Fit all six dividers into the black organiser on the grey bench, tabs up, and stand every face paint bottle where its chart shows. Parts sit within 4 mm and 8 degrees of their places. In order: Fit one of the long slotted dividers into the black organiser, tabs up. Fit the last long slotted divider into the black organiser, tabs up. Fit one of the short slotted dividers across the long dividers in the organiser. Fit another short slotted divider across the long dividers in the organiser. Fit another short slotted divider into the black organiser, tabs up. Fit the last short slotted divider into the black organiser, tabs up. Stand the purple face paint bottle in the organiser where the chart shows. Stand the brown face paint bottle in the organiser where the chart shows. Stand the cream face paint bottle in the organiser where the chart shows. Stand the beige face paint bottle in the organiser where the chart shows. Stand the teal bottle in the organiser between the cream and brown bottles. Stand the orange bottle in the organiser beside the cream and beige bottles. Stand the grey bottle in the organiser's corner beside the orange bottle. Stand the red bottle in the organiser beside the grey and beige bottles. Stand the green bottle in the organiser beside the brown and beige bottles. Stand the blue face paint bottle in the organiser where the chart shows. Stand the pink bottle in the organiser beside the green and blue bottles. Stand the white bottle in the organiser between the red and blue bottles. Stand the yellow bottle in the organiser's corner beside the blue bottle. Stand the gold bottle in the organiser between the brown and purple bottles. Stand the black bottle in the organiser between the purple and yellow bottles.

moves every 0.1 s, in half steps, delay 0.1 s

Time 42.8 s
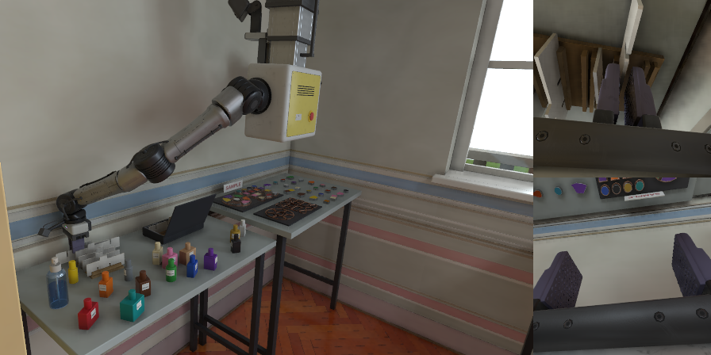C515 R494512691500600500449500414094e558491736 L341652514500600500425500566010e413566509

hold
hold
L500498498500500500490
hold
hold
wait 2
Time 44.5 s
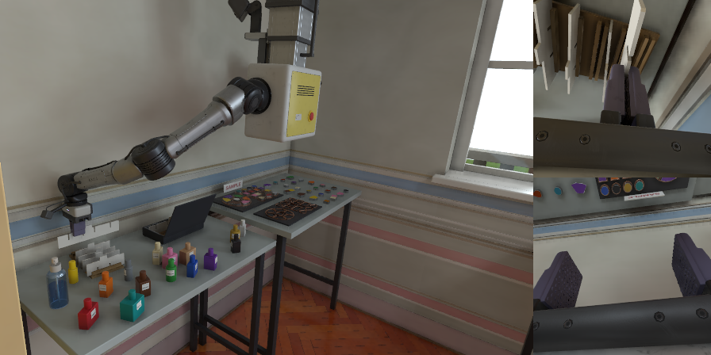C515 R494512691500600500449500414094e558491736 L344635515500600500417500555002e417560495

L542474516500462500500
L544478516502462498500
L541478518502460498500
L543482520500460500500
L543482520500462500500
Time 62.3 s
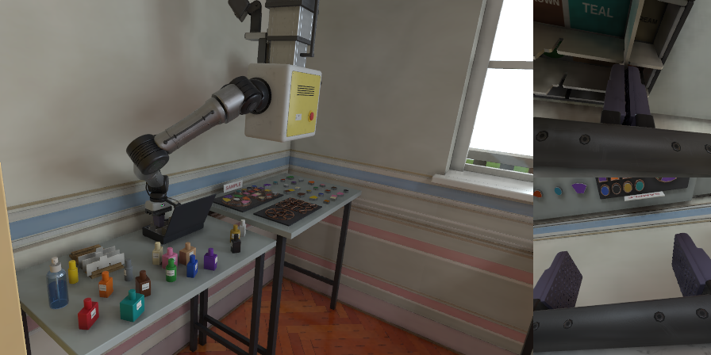C515 R494512691500600500449500414094e558491736 L395649572500600500444500417002e409559505

L500500500502500500512
hold
hold
hold
hold
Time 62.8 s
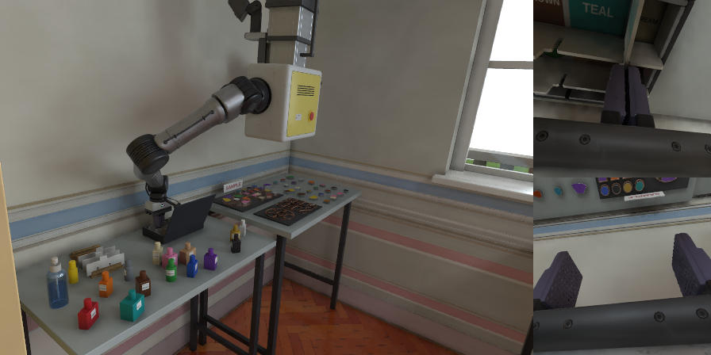C515 R494512691500600500449500414094e558491736 L395649572500600500444500417004e409558505

hold
hold
hold
hold
hold
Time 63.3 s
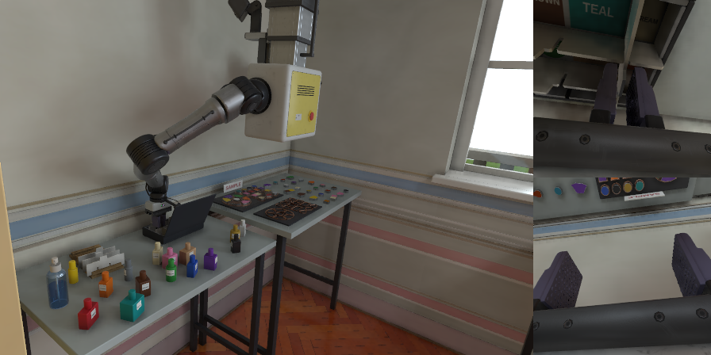C515 R494512691500600500449500414094e558491736 L395649572500600500444500417014e409558505

L498474498500494500510
L498450489500488500500
L490444468500476500500
L483454448500466500500
L480468433500462500500e507456450
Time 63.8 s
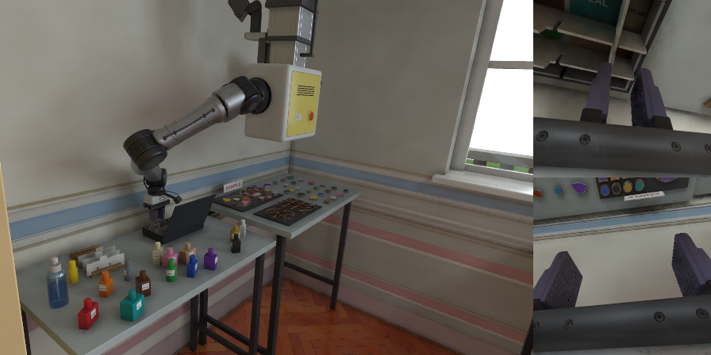C515 R494512691500600500449500414094e558491736 L394640568500600500455500411024e409554500

L479476429500462500500
L477482425498460500500
L477486425500460500500
L477490425500460498500
L477490425500462500500
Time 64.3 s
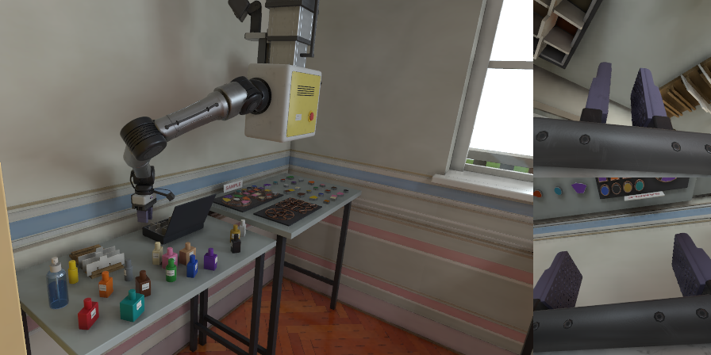C515 R494512691500600500449500414094e558491736 L388635549500600500490500401024e413543487

L475492424500462500500
L475496424500462500500
L475498424500460500500
L477498425500460500500
L477500425500460500500
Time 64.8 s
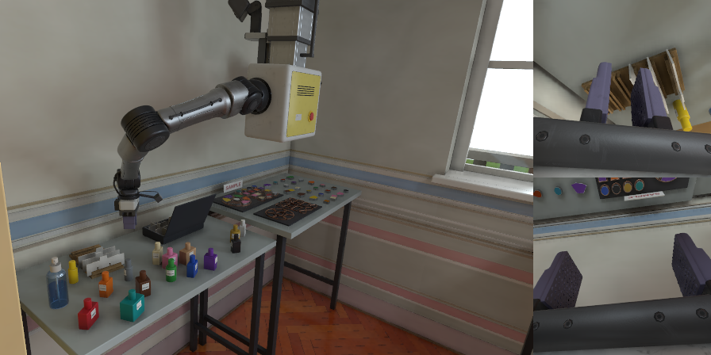C515 R494512691500600500449500414094e558491736 L382633529500600500526500403024e417535478

L477502425500462500500
L475504424500462500500
L476508422500460500500
L477516425500460500500
L480522431498462500500
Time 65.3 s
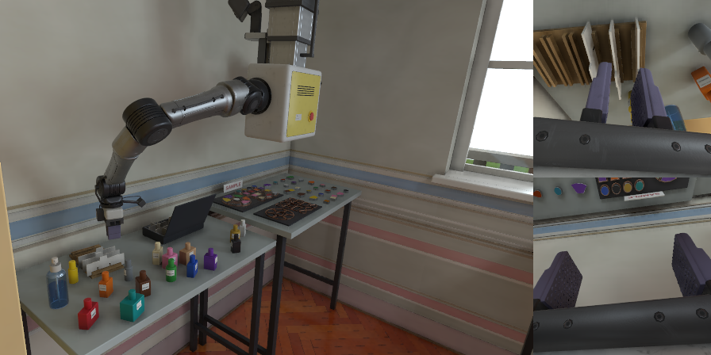C515 R494512691500600500449500414094e558491736 L375634508500600501558500419024e420529474

L484530446498466500500
L488536465500472500500
L495526483500484500500
L499510496
hold
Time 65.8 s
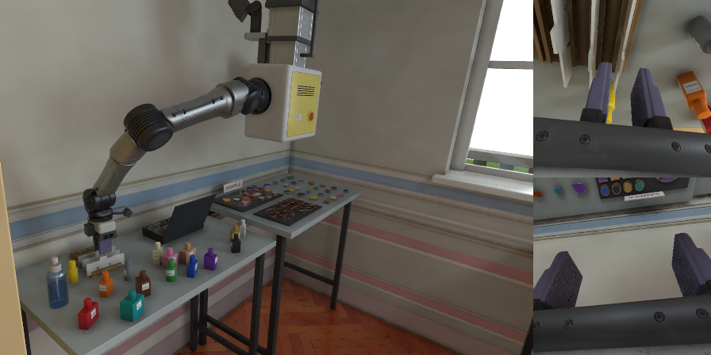C515 R495512691500600500449500414094e558491736 L372641498500600500576500435024e421533475

hold
hold
hold
L498518500
L498536502
L502540502e490526519
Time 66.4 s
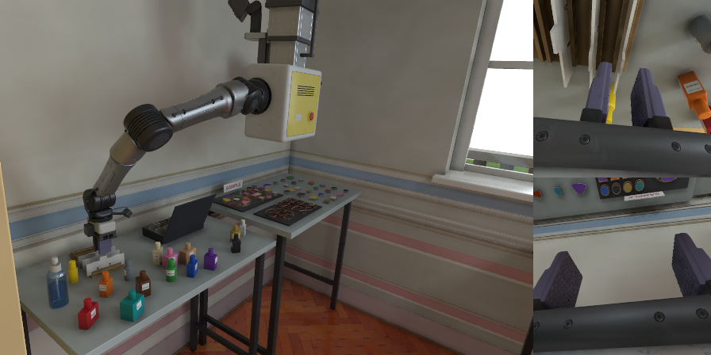C515 R494512691500600500449500414094e558491736 L372642498500600500576500435024e420534476

L502532500
L498516498
hold
L500500500
hold
